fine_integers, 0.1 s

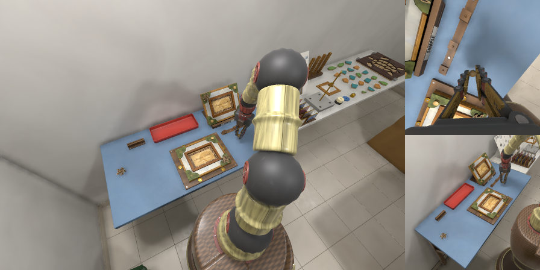R 443 -351 63, 0 0 -100, -91 -42 0, 16. Base. Camera 40 147 900, 50 -30 -81, -52 -86 0
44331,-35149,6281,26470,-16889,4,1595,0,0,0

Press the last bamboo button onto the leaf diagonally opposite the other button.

43166,-29246,7987,26500,-16910,-121,0,4,5,-2
